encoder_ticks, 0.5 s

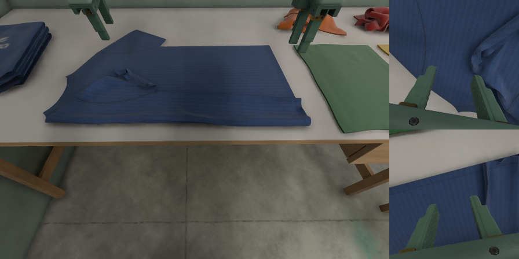R joints 128 25 -108 49 -111 124 -111, 671 -263 929, -11 -1 -99, -99 -1 11, 44. L joints 117 26 -79 58 119 -115 -20, 726 232 944, 25 0 -97, -97 -1 -25, 49. Torso joints 146. Base. Head 0 54. Camera 234 -1 1165, 58 0 -81, 0 -100 0
3503,2328,815,2611,782,3453,791,44,3379,2349,1145,2711,3402,741,1815,49,146,0,0,2048,2047,2666

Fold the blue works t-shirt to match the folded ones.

3503,2327,815,2611,782,3454,791,44,3378,2350,1145,2711,3402,741,1814,49,146,23,-1,2049,2047,2667
